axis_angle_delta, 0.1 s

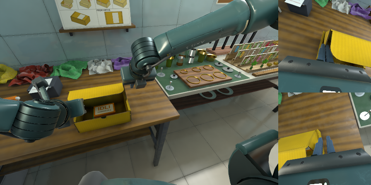R 487 -139 152, 56 -2 -83, -6 -100 -1, 14. L 464 101 121, 77 -3 -64, -2 -100 4, 2. Base. Camera 109 -28 438, 72 -25 -64, -33 -95 0

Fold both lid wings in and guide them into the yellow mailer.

right position: 2.8 -0.1 0.6; rotation: 0.03 1.00 0.05 9.4
left position: 0.0 0.0 -0.1; rotation: -0.45 0.89 0.04 0.5; gripper: 0.0
